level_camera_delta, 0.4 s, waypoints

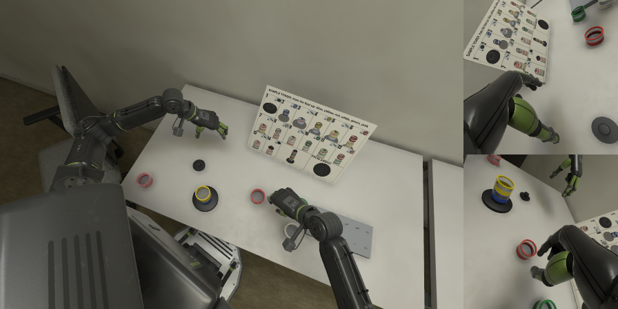R 152 747 156, -7 99 8, -60 -11 79, 11, tips 15 29 124, 15 65 125, 6 44 74, -10 40 66, -22 39 59. L -86 722 433, 0 100 0, -100 0 -2, 94, tips 15 8 124, 23 -101 125, 7 -101 125, -9 -40 66, -22 -39 59. Base. Camera 877, 0 90 44, 100 0 0

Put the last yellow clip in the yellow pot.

R647518470496544497501t500499500i500500500m499500500r500500500l500500499 L500500500500500500501t500501500i501499500m500500501r500500499l500500500 B500500500
